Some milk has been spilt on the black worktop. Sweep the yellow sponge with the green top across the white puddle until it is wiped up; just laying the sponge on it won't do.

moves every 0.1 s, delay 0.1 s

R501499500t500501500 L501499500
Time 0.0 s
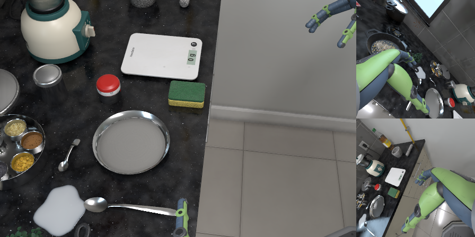C553 R585659433427555460482541590118t515472641i523610644m506610644e714594390 L487661317466542584583472548118t515527641i523390644m506390644e605595239

R495500500502497498500t500503501i500498500m500499500 L501499499
R485501501506493495500t500516505i499488501m500492500 L501499498
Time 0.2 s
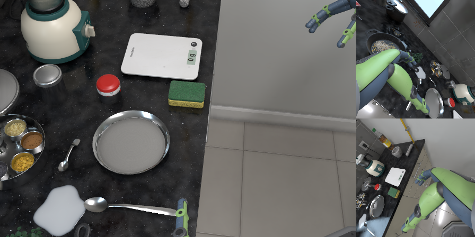C553 R585659433427556460482540590118t515474641i523610644m506610644e714594391 L487661317466542584583472548118t515527641i523390644m506390644e605595239

R474502501510488491500t500501501i500498500m500497500 L502498495
R467502501512485489500 L502498492
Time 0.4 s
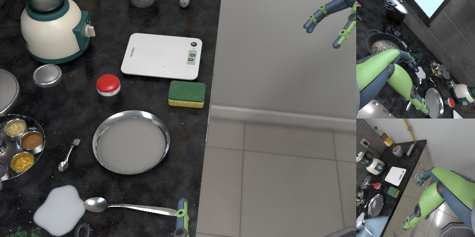C553 R580660433434563459477536591112t515479643i523605644m506606644e709592393 L488661316466542584583472548118t515527641i523390644m506390644e605595238

R463502501512483488500 L504498489
R460502500512482489500 L505498486
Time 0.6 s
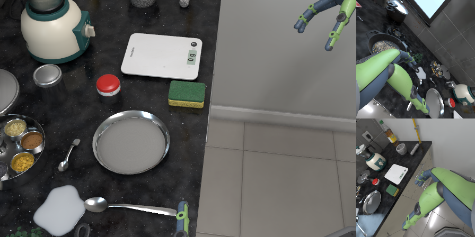C553 R574661433443570457470531590117t515475642i523607644m506607644e702589398 L488661314466542584583472548118t515527641i523390644m506390644e606595238

R458503498511481489500 L506497483
R456503496510480490500 L506497480
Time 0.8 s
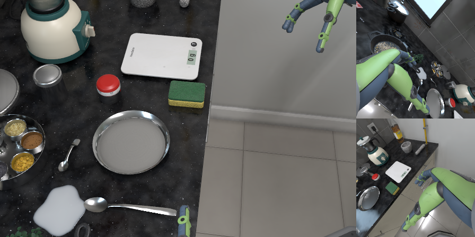C553 R569662433450575456465529589117t515475642i523607644m506607644e694587403 L488660312466542584583472548118t515527641i523390644m506390644e608594238

R454503495509479491500 L506496479
R453503493508478492500 L507497477
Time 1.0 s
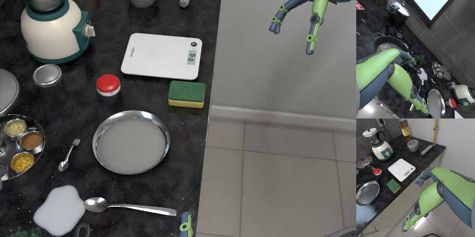C553 R562662432460580455456526586117t515475642i523607644m506607644e686586409 L489660309466542584583472548118t515527641i523390644m506390644e610593237

R452504493507477493500 L507496476
R452504492505476494500 L508496474
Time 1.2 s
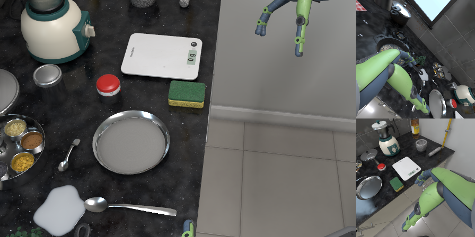C553 R555663431470583454446525580117t515475642i523607644m506607644e677586414 L490659305466542584583472548118t515527641i523390644m506390644e612592237

R451505492504476495500 L508496473
R451506492503476496500 L509496472
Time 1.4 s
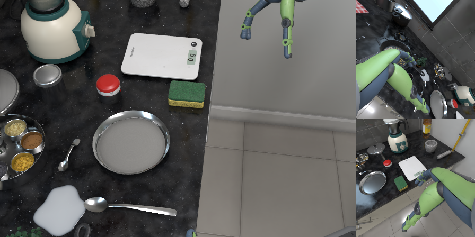C553 R547664430479585452436525573117t515475642i523607644m506607644e667586418 L491659301466542584583472548118t515527641i523390644m506390644e615591237

R452508493501475498500 L509497472
R452509495499475500500 L508496473
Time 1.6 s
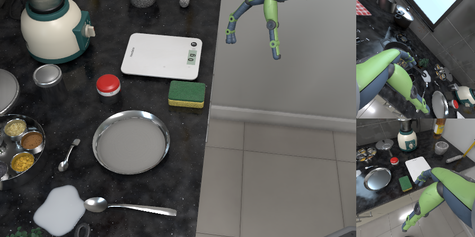C553 R537666428490586450425526561117t515475642i523607644m506607644e657588422 L493658295466542584583472548118t515527641i523390644m506390644e617591236

R454512498498475503500 L508496473
R455514502496476505500 L508496474
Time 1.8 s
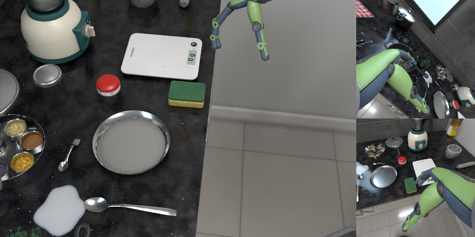C553 R530668428496585448417526549117t515475642i523607644m506607644e647590425 L494658291466542584583472548118t515527641i523390644m506390644e619590236

R457519508495477508500 L508496475
R459525513493478510500 L507496477
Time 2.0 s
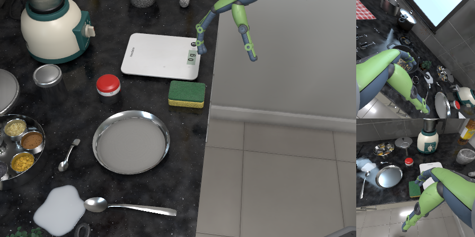C553 R525670428500584446412525540117t515475642i523607644m506607644e639594428 L495657288466542584583472548118t515527641i523390644m506390644e621590235

R462533519492480513500 L506497479
R465541524491483515500 L506497480
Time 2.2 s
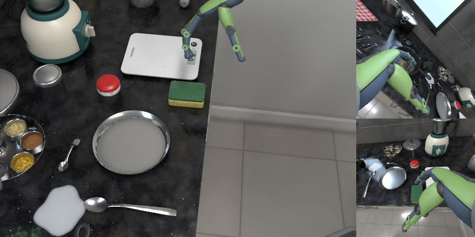C553 R518675431501582442406521527117t515475642i523607644m506607644e631600434 L496657284466542584583472548118t515527641i523390644m506390644e623589234

R470545527491487516500 L506497483
R476546526491491516500 L505497486
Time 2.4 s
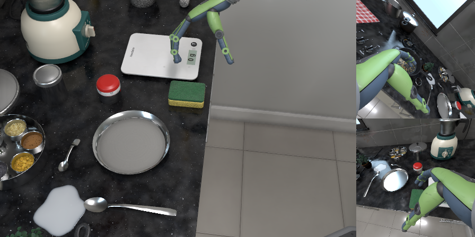C553 R512682435500579438403514518117t515475642i523607644m506607644e625607441 L496656281466542584583472548118t515527641i523390644m506390644e624589234

R483542522492494514500 L504498488
R488536517494497512500 L503498491
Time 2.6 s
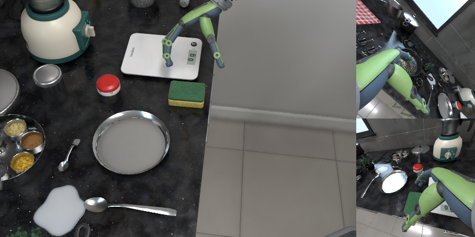C553 R509690439496575434401507513117t515475642i523607644m506607644e622615447 L497656279466542584583472548118t515527641i523390644m506390644e625589234

R493526511496498508500
hold
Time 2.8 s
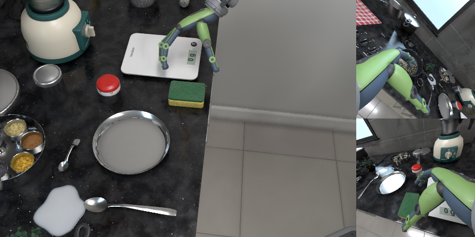C553 R507695441493573432401501512117t515475642i523607644m506607644e621620451 L497656278466542584583472548118t515527641i523390644m506390644e626589234

R500505502499500502500
hold
